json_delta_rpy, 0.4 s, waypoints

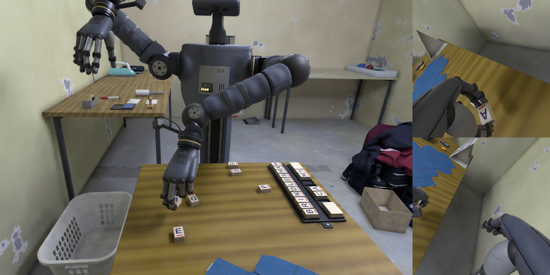R 478 -274 367, 0 0 -100, 100 0 0, 96, tips 15 -12 123, 21 106 124, 4 106 125, -13 107 122, -28 104 102. L 634 -34 61, 1 -1 -100, -99 15 -1, 31, tips 15 -22 124, 24 -68 125, 7 -68 126, -10 -40 60, -21 -40 54. Base. Camera 1180 111 465, -92 -12 -38, -14 99 3

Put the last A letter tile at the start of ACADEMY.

{"right": {"position": {"x": -0.2, "y": 0.0, "z": -0.1}}, "left": {"position": {"x": -21.6, "y": 66.6, "z": 3.5}, "rotation": {"roll": 0.6, "pitch": 0.4, "yaw": 18.0}, "grip": 0.17, "thumb": {"thumb_x": -0.1, "thumb_y": -7.3, "thumb_z": -1.1}, "index": {"index_x": -0.2, "index_y": 3.4, "index_z": -0.6}, "middle": {"middle_x": -0.2, "middle_y": 3.8, "middle_z": -1.0}, "ring": {"ring_x": 0.0, "ring_y": -0.5, "ring_z": -1.2}, "little": {"little_x": 0.2, "little_y": -0.8, "little_z": -0.8}}}
